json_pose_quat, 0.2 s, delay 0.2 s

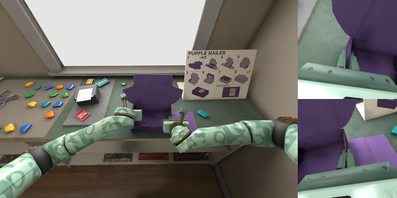R 502 -121 832, 82 0 -58, -1 -100 0, 2. L 529 85 846, 68 -2 -73, -1 -100 2, 10. Base. Head 0 46. Camera 159 0 1337, 69 0 -72, 0 -100 0
{"right": {"position": [0.502, -0.121, 0.832], "rotation": [0.001, -0.888, 0.004, -0.461], "gripper": 0.002}, "left": {"position": [0.529, 0.085, 0.846], "rotation": [0.010, 0.930, -0.001, 0.366], "gripper": 0.010}, "base": [0.000, 0.000, 0.000], "head": [-0.002, 0.804]}

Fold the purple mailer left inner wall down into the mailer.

{"right": {"position": [0.502, -0.121, 0.828], "rotation": [0.001, -0.888, 0.004, -0.460], "gripper": 0.001}, "left": {"position": [0.530, 0.087, 0.838], "rotation": [0.004, 0.933, 0.002, 0.360], "gripper": 0.008}}
